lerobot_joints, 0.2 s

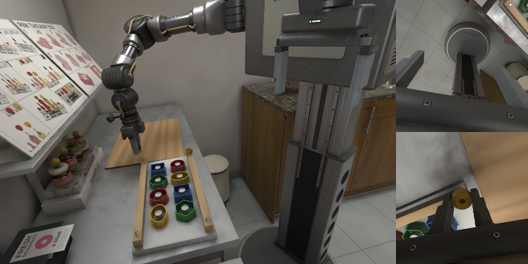R joints 87 57 -121 97 -56 -6 -12, 453 -449 93, 0 0 -100, -62 -78 0, 27. L joints 139 17 -115 144 -48 21 -146, 321 137 396, 0 0 -100, 0 -100 0, 110. Torso joints 895. Base. Camera 681 302 506, -52 -73 -44, -79 61 -8
{"right_j1.pos": 86.5, "right_j2.pos": 56.8, "right_j3.pos": -121.3, "right_j4.pos": 97.3, "right_j5.pos": -56.3, "right_j6.pos": -6.1, "right_j7.pos": -12.1, "right_grip.pos": 24, "left_j1.pos": 138.9, "left_j2.pos": 16.9, "left_j3.pos": -115.2, "left_j4.pos": 143.5, "left_j5.pos": -47.6, "left_j6.pos": 21.4, "left_j7.pos": -145.8, "left_grip.pos": 100, "t1.pos": 895.2, "forward.pos": 0.0, "left.pos": 0.0, "turn_left.pos": 0.0}

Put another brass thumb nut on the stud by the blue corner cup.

{"right_j1.pos": 87.2, "right_j2.pos": 56.1, "right_j3.pos": -122.5, "right_j4.pos": 98.9, "right_j5.pos": -55.8, "right_j6.pos": -6.7, "right_j7.pos": -20.6, "right_grip.pos": 20, "left_j1.pos": 139.0, "left_j2.pos": 17.0, "left_j3.pos": -115.2, "left_j4.pos": 143.5, "left_j5.pos": -47.6, "left_j6.pos": 21.5, "left_j7.pos": -145.8, "left_grip.pos": 100, "t1.pos": 894.7, "forward.pos": 0.0, "left.pos": 0.0, "turn_left.pos": 0.0}
